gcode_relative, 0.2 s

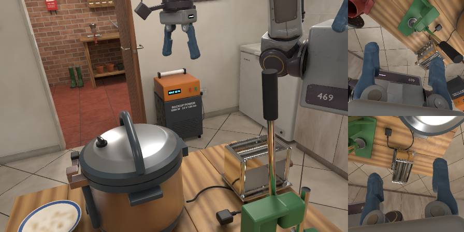R 314 -347 489, 0 0 -100, 0 -100 0, 72. L 367 23 560, 0 0 -100, 0 -100 0, 72. Base. Camera 760 62 603, -64 -64 -41, -68 73 -8

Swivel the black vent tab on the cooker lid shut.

M100 (base) -2.7 -10.6 4.4
